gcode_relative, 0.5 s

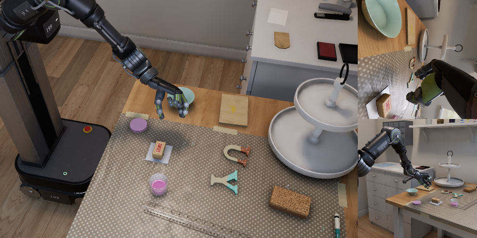R 605 -217 110, 23 -67 -70, 96 29 3, 50, tips 16 16 113, 25 81 114, 6 84 114, -12 46 64, -26 44 58. Camera 775 -1002 953, -13 67 -73, 98 21 2

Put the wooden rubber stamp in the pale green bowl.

G91 G1 X-7.5 Y-17.0 Z-9.0 A-0.3 B0.9 C-13.6 S50.5
